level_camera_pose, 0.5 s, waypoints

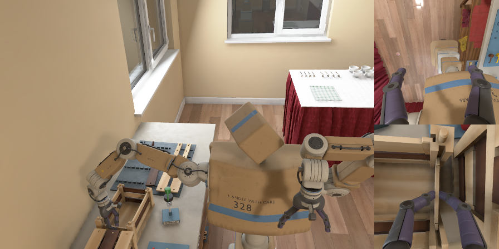R -419 1178 1066, 23 96 -14, -27 -7 -96, 0, tips 0 -8 145, 0 8 146. L 335 832 721, 0 100 0, -99 0 16, 126, tips 0 75 146, 0 -74 147. Base. Camera 1271, -3 50 86, 100 6 0
R395794516523596486473493404000t500500500i500500500 L584708430500600500401500516126t500500500i500500500 B500500500

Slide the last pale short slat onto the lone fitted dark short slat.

R395797517523596486473493404000t500498500i500501500
